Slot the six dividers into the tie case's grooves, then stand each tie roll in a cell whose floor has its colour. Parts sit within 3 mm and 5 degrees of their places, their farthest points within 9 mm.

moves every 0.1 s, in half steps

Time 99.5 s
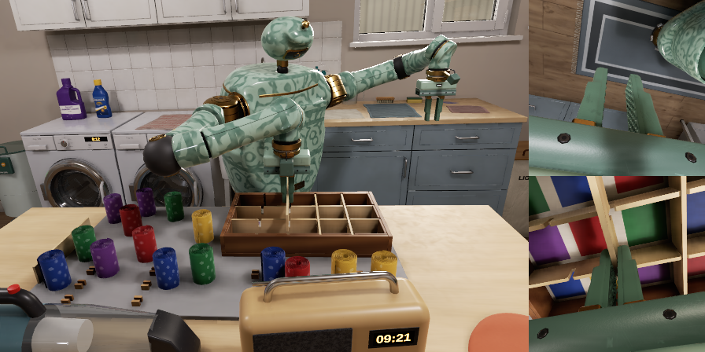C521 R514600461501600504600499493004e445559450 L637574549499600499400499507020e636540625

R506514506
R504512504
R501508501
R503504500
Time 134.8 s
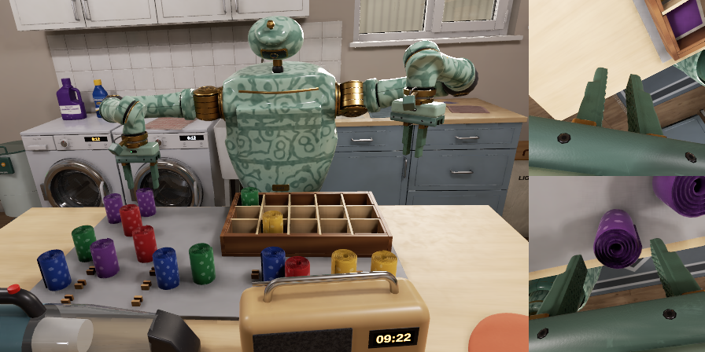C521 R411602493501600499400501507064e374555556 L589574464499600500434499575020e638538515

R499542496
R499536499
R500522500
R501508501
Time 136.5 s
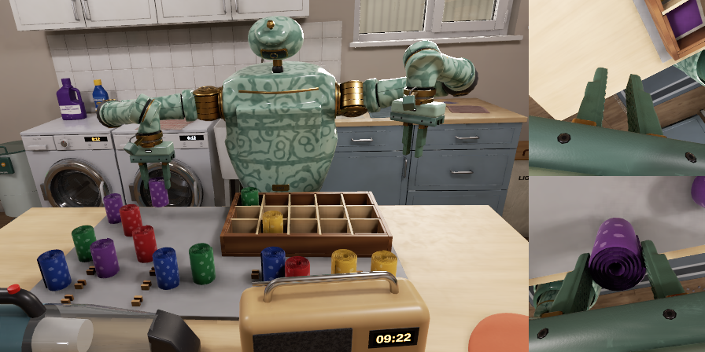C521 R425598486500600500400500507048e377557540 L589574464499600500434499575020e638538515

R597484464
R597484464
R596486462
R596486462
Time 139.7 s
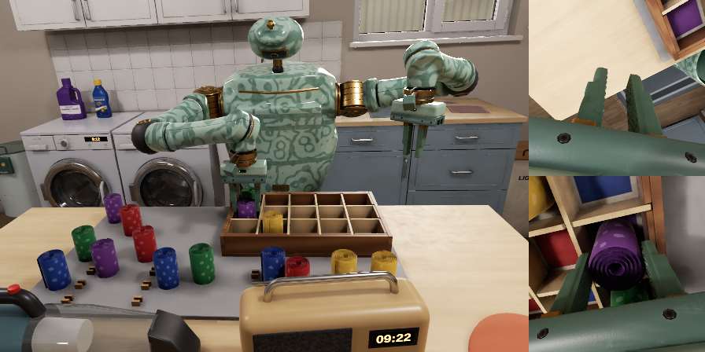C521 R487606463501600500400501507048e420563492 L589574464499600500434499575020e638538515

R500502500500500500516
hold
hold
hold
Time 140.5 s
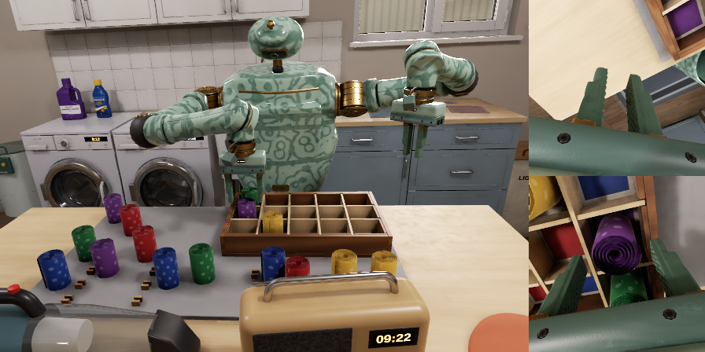C521 R487598463501600500400501507064e420559491 L589574464499600500434499575020e638538515

R472420486
R442454474e466464517
R416494463e454490525
R402514457
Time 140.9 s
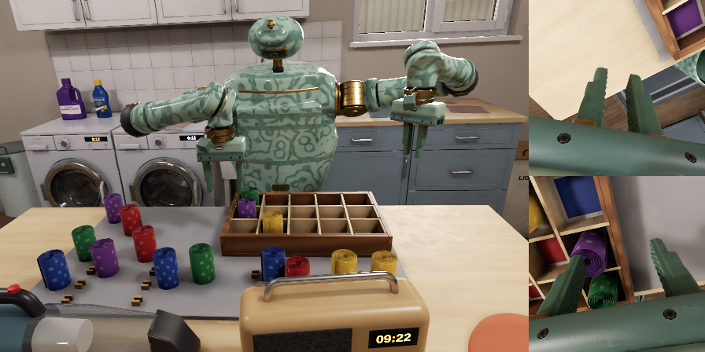C521 R472590456501600500400501507064e414552495 L589574464499600500434499575020e638538515

R400518456
R403518456
R405518457
R402520457
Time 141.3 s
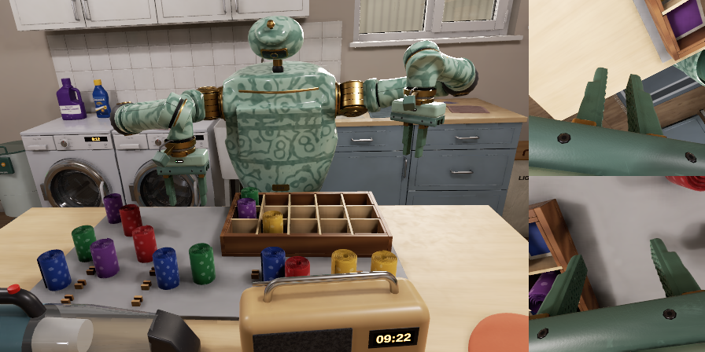C521 R451593446501600500400501507064e405552500 L589574464499600500434499575020e639538515

R402518454
R405518457
R413518460
R436524471
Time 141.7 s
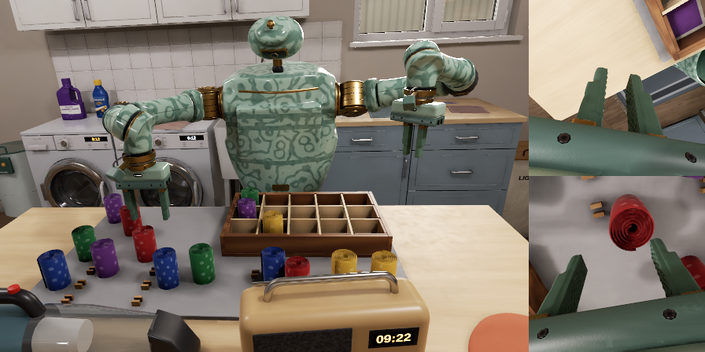C521 R431597437501600500400501507064e401552503 L589574464499600500434499575020e639538515

R463526483
R486518492
R499508499
hold
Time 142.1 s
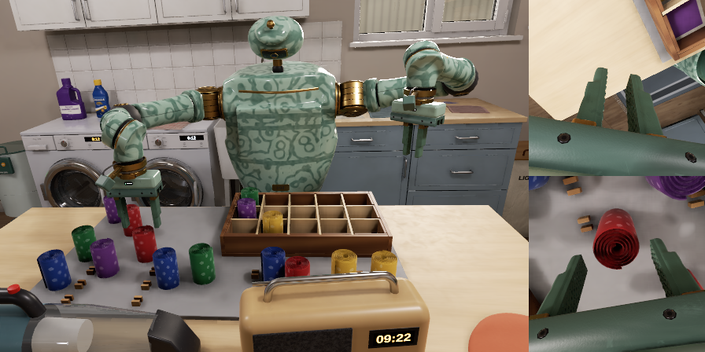C521 R428600435501600499400501507064e401554503 L589574464499600500434499575020e638538515

R500502503
R499504501
R500518500
R500534497
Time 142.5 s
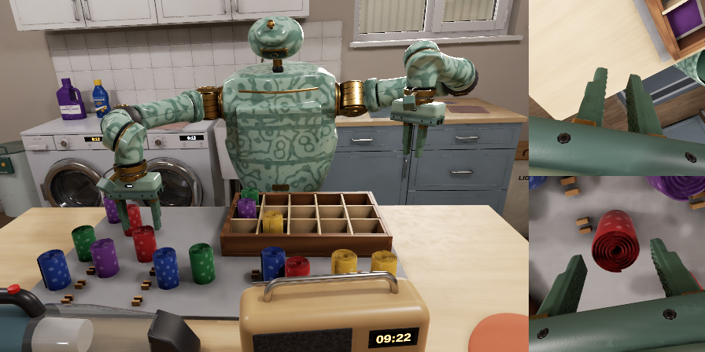C521 R428603435500600499400501507064e401554503 L589574464499600500434499575020e638538515

R500540497
R500536500
R500520503
R500508503
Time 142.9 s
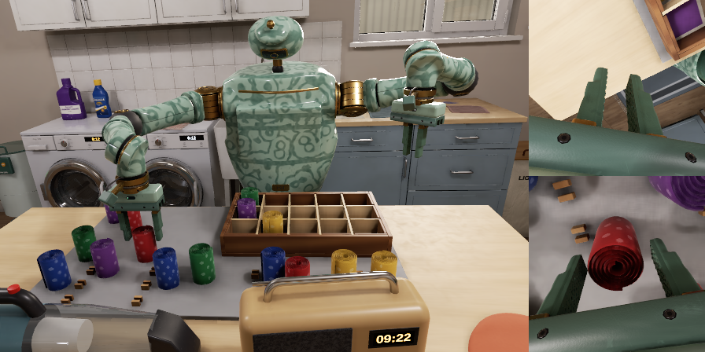C521 R428609435500600499400501507064e401558503 L589574464499600500434499575020e638538515

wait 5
R503500500
hold
hold
R499502501
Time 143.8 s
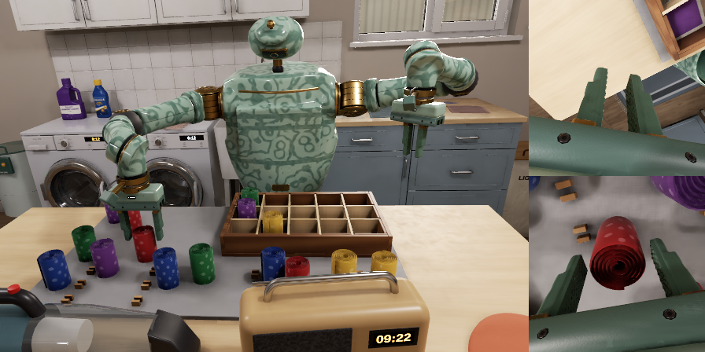C521 R428608435501600499400501507064e401558503 L589574464499600500434499575020e638538515

R499502501500500500480
hold
hold
hold
R501498501
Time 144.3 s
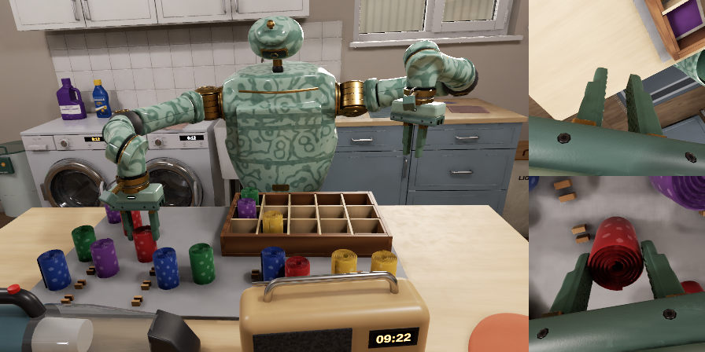C521 R428609435500600499400501507048e401558503 L589574464499600500434499575020e638538515

R501474501500500500495
R507448504
R530436512
R558436521
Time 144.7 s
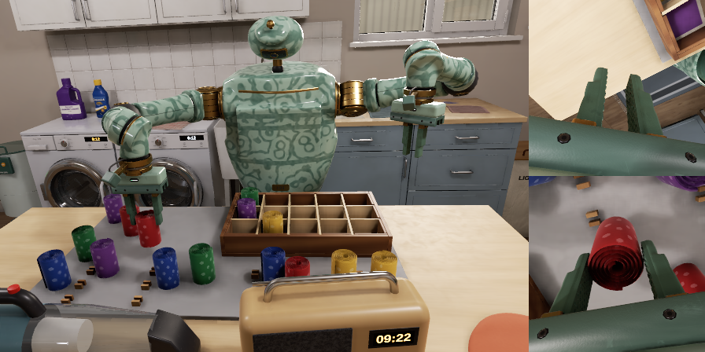C521 R433597436500600499400500507048e402553503 L589574464499600500434499575020e638538515

R580454527
R591470533e521490484
R595480534
R598480534
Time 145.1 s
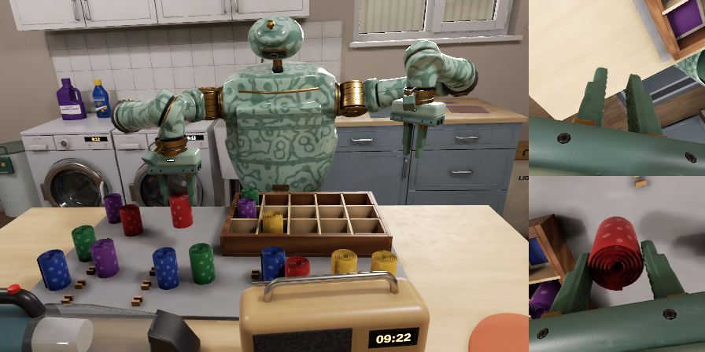C521 R452590443500600499400500507048e406550500 L589574464499600500434499575020e638538515

R598480534
R598480534
R595480534
R597478536
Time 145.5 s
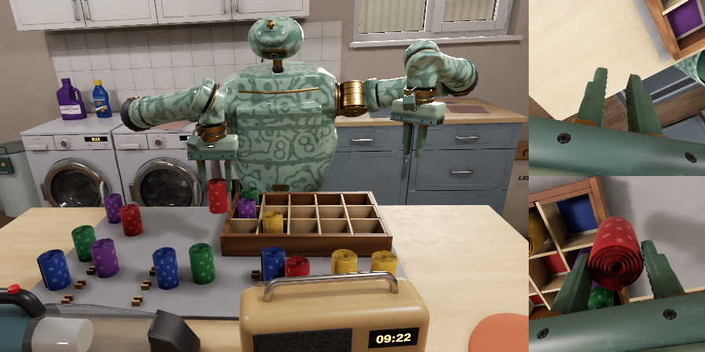C521 R474585451500600500400500507048e415548494 L589574464499600500434499575020e638538515

R598480534
R598482534
R597486533
R591494533e566502481
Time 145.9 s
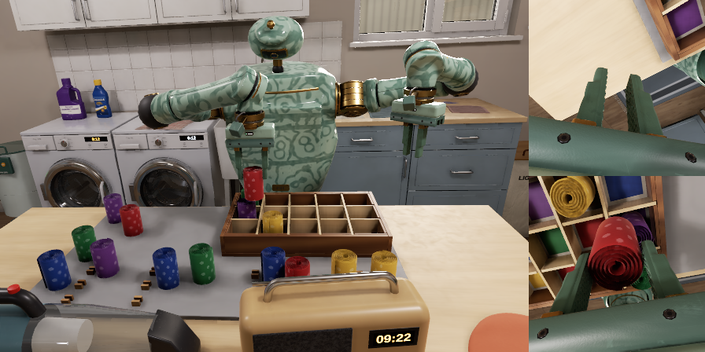C521 R495581458500600500400500507048e429546489 L589574464499600500434499575020e638538515

R574522527e554516485
R554548519e538530490
R528554511
R511546506
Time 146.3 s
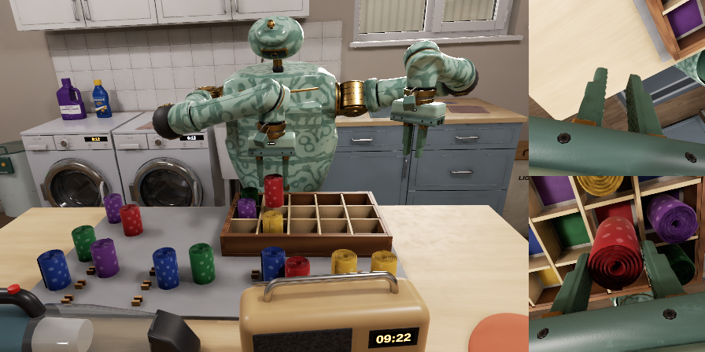C521 R505590462500600500400500507048e438552486 L589574464499600500434499575020e638538515

R503528503
hold
hold
hold
R500522500
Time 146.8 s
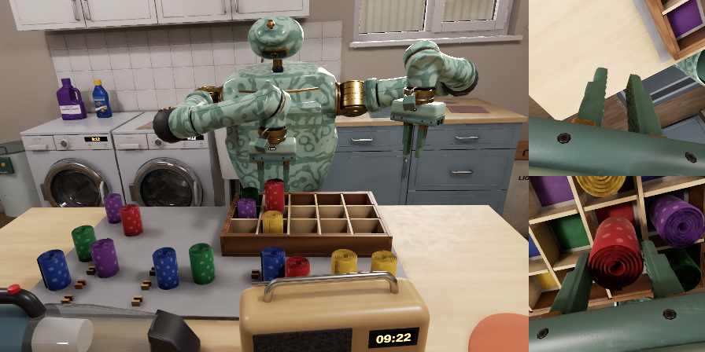C521 R506592462501600500400501507048e438555486 L589574464499600500434499575020e638538515

R500542500
R500552500
R499552501
R499540501
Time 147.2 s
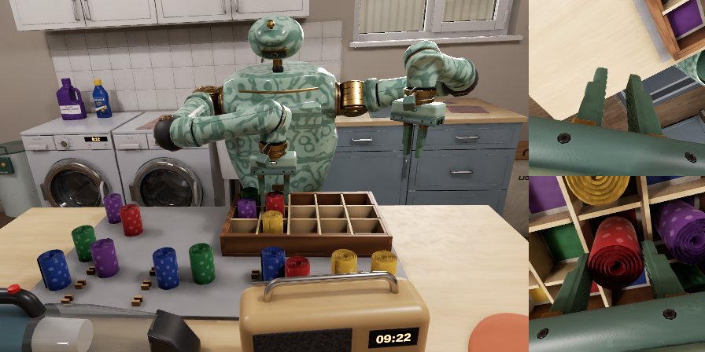C521 R506602461501600500400501507048e438561486 L589574464499600500434499575020e638538515

R499526501
R500514500
hold
hold
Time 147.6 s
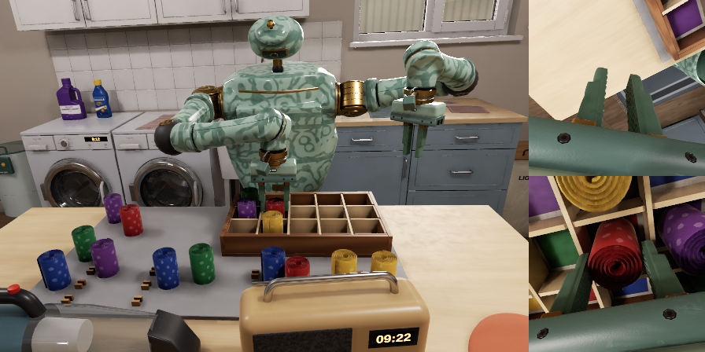C521 R506606461501600500400501507048e437563486 L589574464499600500434499575020e638538515

hold
R500502503500500500516
hold
hold
hold
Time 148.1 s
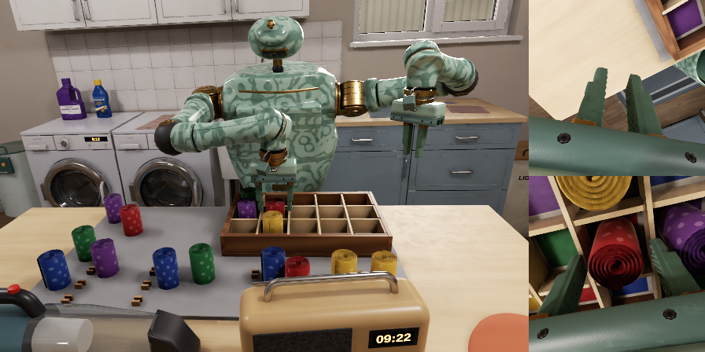C521 R506606462501600500400501507064e437563486 L589574464499600500434499575020e638538515

R500484500
R499454501
R483434503
R455426503
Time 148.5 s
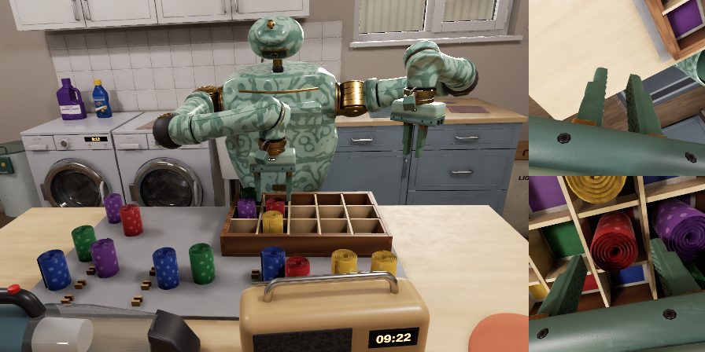C521 R504597462501600500400501507064e436557486 L590574464499600500434499575020e638538515

R425446502
R402480505e415488526
R390502507
R387512507
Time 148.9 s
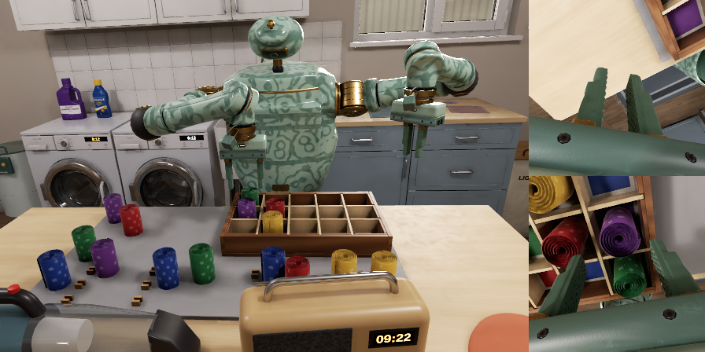C521 R485590462501600500400501507064e419554492 L589574464499600500434499575020e638538515

R388514506
R387514507
R387512507
R390512507
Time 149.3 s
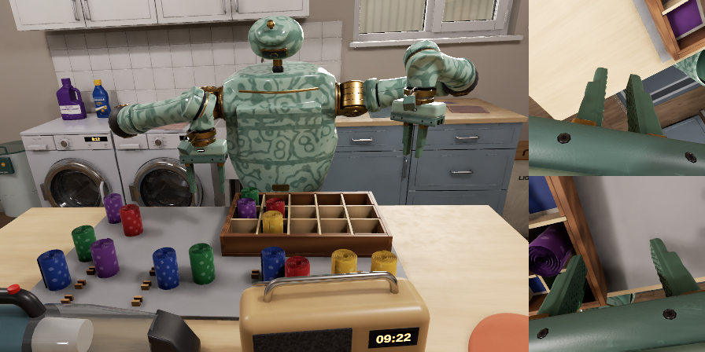C521 R460593463501600500400501507064e400554504 L589574464499600500434499575020e639538515

R390512507
R390512507
R390512507
R388512506
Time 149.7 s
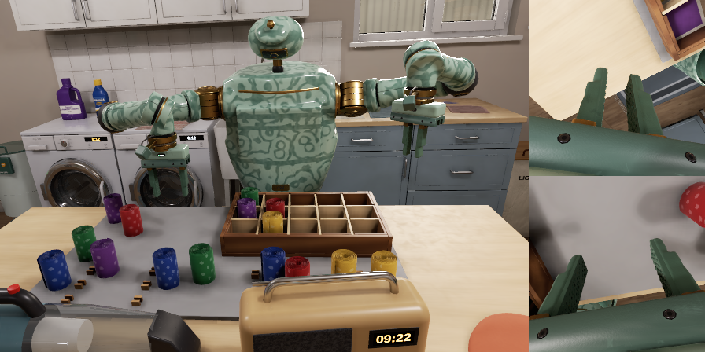C521 R436595464501600500400501507064e387554518 L589574464499600500434499575020e639538515

R391510506
R394510505
R410516504
R441524504
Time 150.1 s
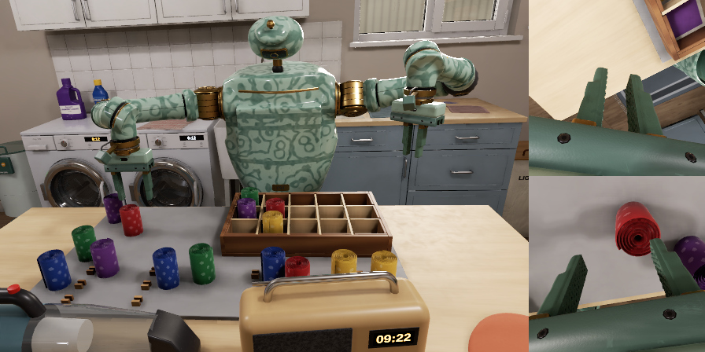C521 R413597465501600499400501507064e380554530 L589574464499600500434499575020e639538515

R470524502
R490514502
hold
hold
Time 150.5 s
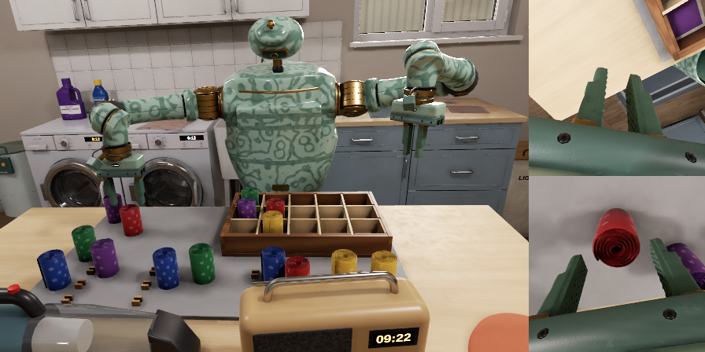C521 R409600465501600500400501507064e380555532 L589574464499600500434499575020e638538515

R500518500
R500536500
R500542500
R500534500
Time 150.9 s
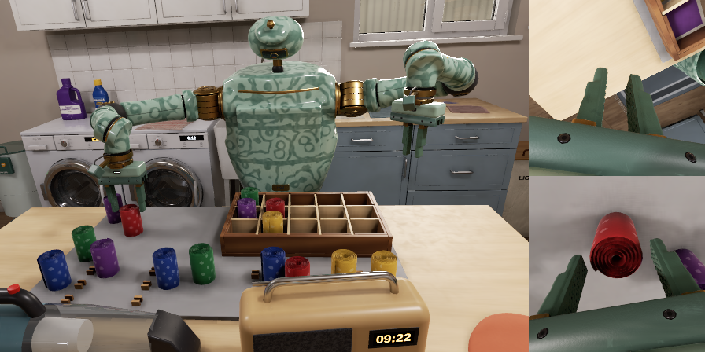C521 R409606465500600500400501507064e380557533 L589574464499600500434499575020e638538515

R500522500
hold
hold
hold
R501502501500500500480
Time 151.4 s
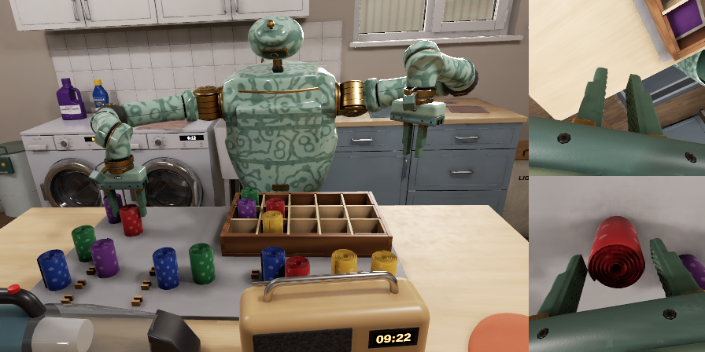C521 R409609465501600499400501507064e380558533 L589574464499600500434499575020e638538515

hold
hold
hold
R500486503
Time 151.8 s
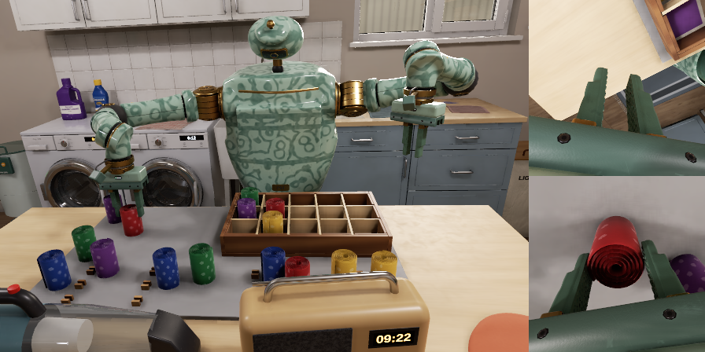C521 R409608465501600499400501507049e380558533 L589574464499600500434499575020e638538515

R501460501500500500494
R513436501
R535422504
R559430508
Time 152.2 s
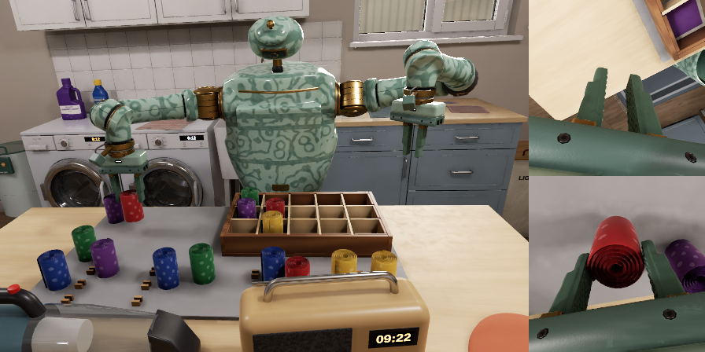C521 R412596465500600499400501507048e380553531 L589574464499600500434499575020e638538515

R585454510
R598476512500502500500
R603488512
R603492512
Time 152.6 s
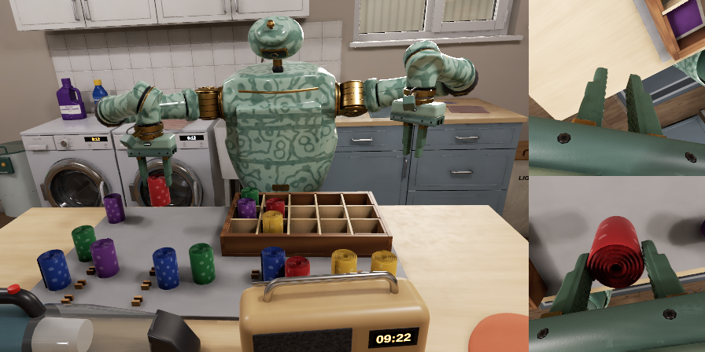C521 R433588468500600499400500508048e385551522 L589574464499600500434499575020e638538515

R603492512
R605494513
R605494513
R605492513e560502438
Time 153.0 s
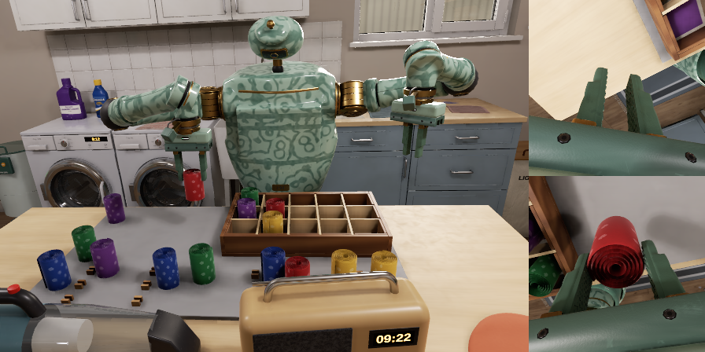C521 R456586470500600500400500508048e396551508 L589574464499600500434499575020e638538515

R605492513
R603494512
R603492512
R605492513
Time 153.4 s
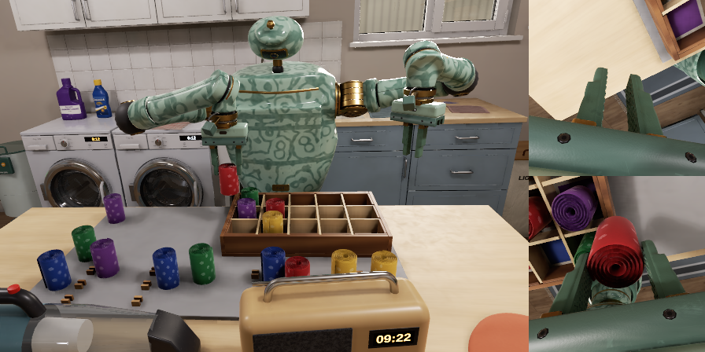C521 R479584473500600500400500508048e412551496 L589574464499600500434499575020e638538515

R606492511
R605492510
R603492512
R603494512e597494478
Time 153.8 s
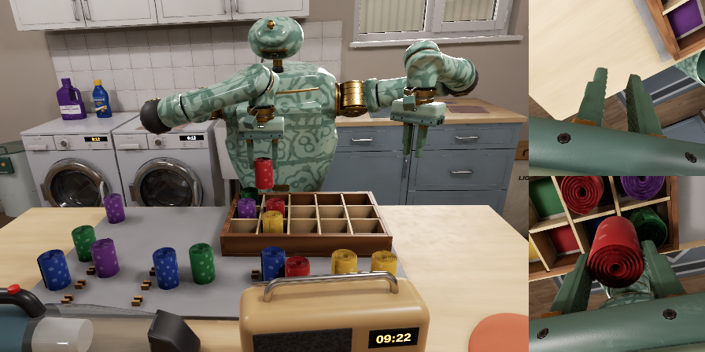C521 R502582476500600500400500508048e433549487 L589574464499600500434499575020e638538515

R603498512
R593514510
R574536508
R548552505
